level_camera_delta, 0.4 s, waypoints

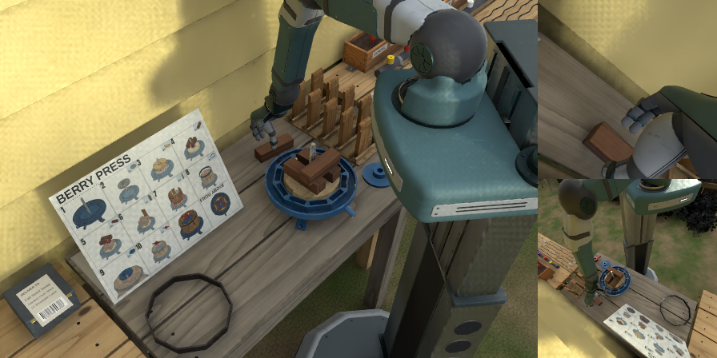R -15 1097 1181, 14 98 -12, -58 18 79, 53, tips 15 13 124, 21 81 125, 5 81 125. Base. Camera 1153, 0 73 68, 100 1 0

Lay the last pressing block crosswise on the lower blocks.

R500508500500500501490t500506500i500495500m500496500 B500500500
